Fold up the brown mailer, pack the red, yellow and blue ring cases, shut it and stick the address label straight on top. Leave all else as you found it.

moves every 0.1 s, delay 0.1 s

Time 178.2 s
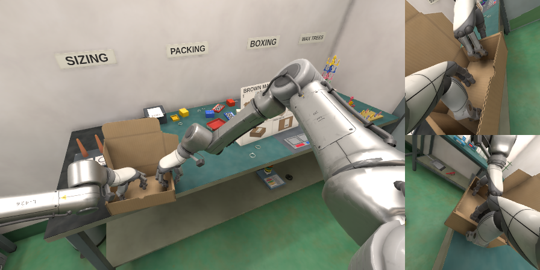C537 R469647368497600499402497480016t516536633i525568634m507569634r489544568e559544356 L434652360500600502445501416065t512492633i526410635m507410635r489457569e369567276 E477537

R502498501499500506500t503536482r500501497
R502498500498500507500t503535482r500501497
R502498500498501508500t503535483r500501497
R503498500497501509500t503535483r500501497
R503498500497501509500t503537482i497484494m499483492
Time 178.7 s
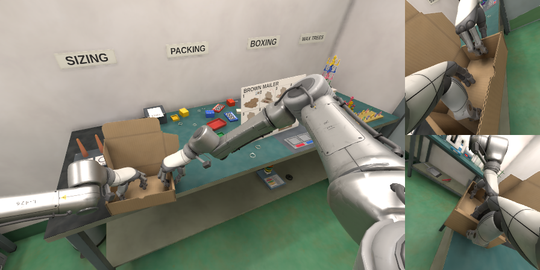C537 R470647368485599498403484480011t517538633i526565633m507566634r489546563e569552355 L435652360500600502445501416065t512492633i526410635m507410635r489457569e369567276 E477537

R502498500497500509500t503537482i497483494r500500498
R503498500497500509500t503537482
R502498501498501508500t503537481
R501498500t502536481
Rt502536481
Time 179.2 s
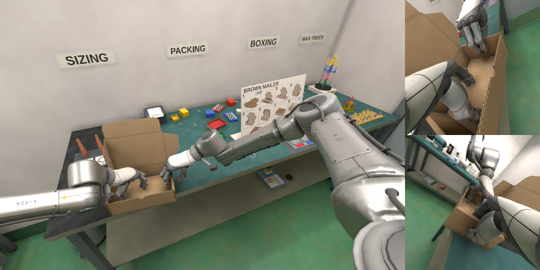C537 R471647368471596495406471480007t517540633i525563634m508564634r489547562e577563352 L435652360500600502445501416065t512491633i526410635m507410635r489457569e369567276 E477537

R500498500t502538480i497483493m498483492
Rt502538480
R500500500499501499500t501532485i498489496m498488495r500500498
R498504499500501494500t499525489i499492497m497492496r500500498
R497508499501500490500t498521492i500494498m498493497
